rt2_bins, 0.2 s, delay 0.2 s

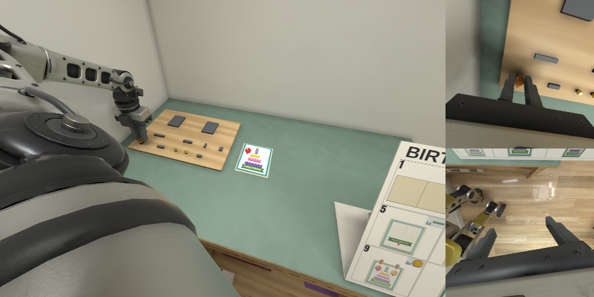R 319 -270 1037, 0 0 -100, 71 -71 0, 100. L 212 650 884, 0 0 -100, 52 -85 0, 20. Base. Head 49 44. Camera 94 62 1322, 47 55 -69, 75 -66 0

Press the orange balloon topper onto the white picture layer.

0 128 128 128 128 128 128 24 146 109 134 128 128 128 228 128 128 128 128 128
